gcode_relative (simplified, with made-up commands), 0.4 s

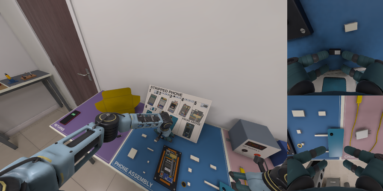R 297 -339 130, 0 1 -100, -20 -98 -1, 36, tips 19 -26 110, 19 26 110, -19 26 110, -19 -26 110. L 533 -26 -3, 16 -7 -98, 42 91 0, 26, tips 19 21 109, 19 -21 109, -19 -21 109, -19 21 109. Base. Camera 137 19 646, 77 20 -61, 25 -97 0

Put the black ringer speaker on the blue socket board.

T2 G91 G1 X0.0 Y0.0 Z0.0 A0.0 B0.0 C0.0 S16.6
T2 M100 (thumb) 0.0 -5.0 -0.1
T2 M100 (index) 0.0 5.5 0.0
T2 M100 (middle) 0.0 4.9 -0.1
T2 M100 (ring) 0.0 -4.9 -0.1
